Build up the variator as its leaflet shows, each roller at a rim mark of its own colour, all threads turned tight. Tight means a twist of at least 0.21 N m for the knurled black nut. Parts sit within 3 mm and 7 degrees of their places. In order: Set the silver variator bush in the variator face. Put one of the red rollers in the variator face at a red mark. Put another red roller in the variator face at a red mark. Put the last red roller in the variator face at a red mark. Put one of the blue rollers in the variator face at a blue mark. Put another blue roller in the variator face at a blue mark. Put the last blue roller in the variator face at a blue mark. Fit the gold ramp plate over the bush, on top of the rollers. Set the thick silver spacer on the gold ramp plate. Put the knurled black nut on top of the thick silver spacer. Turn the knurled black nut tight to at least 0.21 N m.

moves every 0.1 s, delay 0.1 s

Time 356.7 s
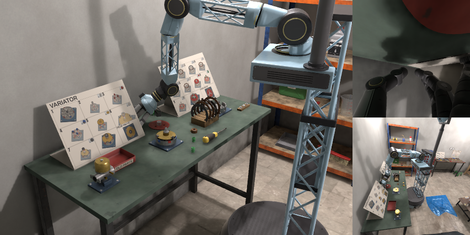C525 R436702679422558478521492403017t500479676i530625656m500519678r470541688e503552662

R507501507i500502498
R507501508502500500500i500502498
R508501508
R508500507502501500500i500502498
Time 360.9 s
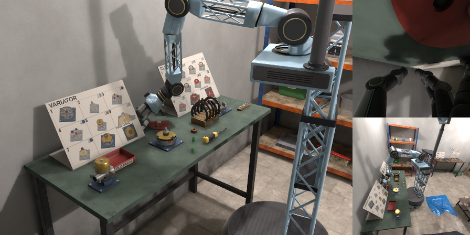C525 R442702682421559483517495402017t500479676i530629653m500519678r470541688e503550662

Ri500501499
hold
Ri500501499
hold
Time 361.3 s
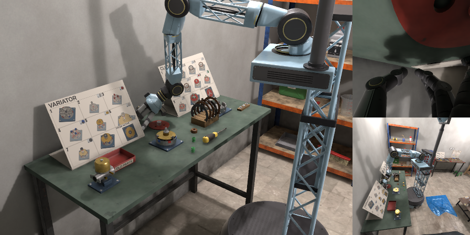C525 R442702682421559483518495402017t500479676i530630651m500519678r470541688e503551662

Ri500501499
Ri500501499
Ri500501499
Ri500501499
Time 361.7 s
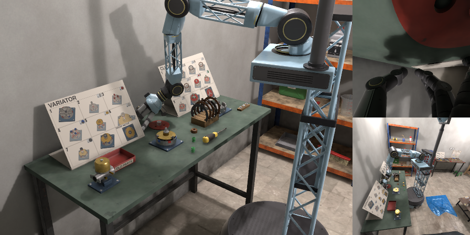C525 R442702682421559483518495402017t500479676i530631650m500519678r470541688e503551662

Ri500501499
R501500500i500501499
R501501501i500501499
R502501503
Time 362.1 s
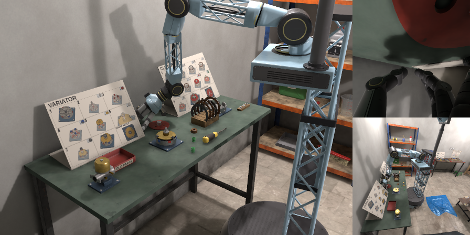C525 R442702682421559483518496402017t500479676i530632650m500519678r470541688e503551662

R504501504i500501499
R505501505i500501499
R506501505
R506501506
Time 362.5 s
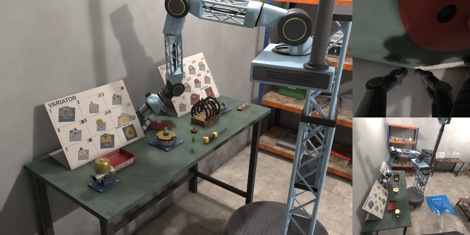C525 R443702683421559483517495402017t500479676i530633648m500519678r470541688e503551663

R507501506
R508501505
R509501504
R509501503
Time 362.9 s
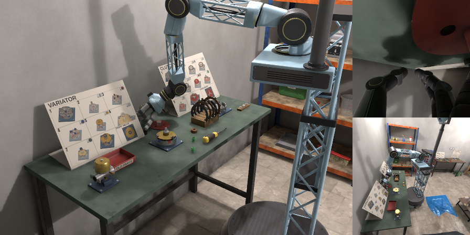C525 R446703686421559483518495402017t500479676i530634648m500519678r470541688e504552665

R510501503
R511500503
R511500502
R511499502
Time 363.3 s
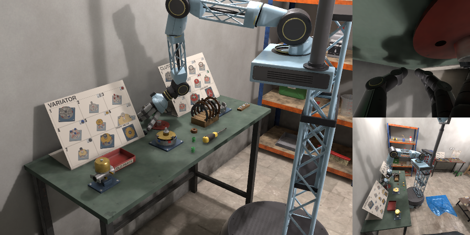C525 R450703687421559483518496402017t500479676i530634648m500519678r470541688e504552666

R512500501
R512499501
R512500500
R512500499
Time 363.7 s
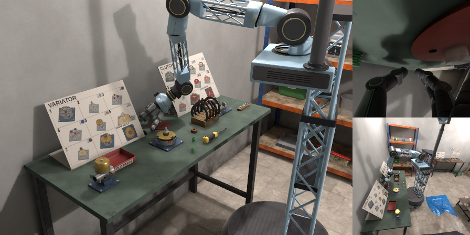C525 R455703687421559483518496402017t500479676i530634648m500519678r470541688e505551667

R512500499
R511499499
R510499499
R509500499
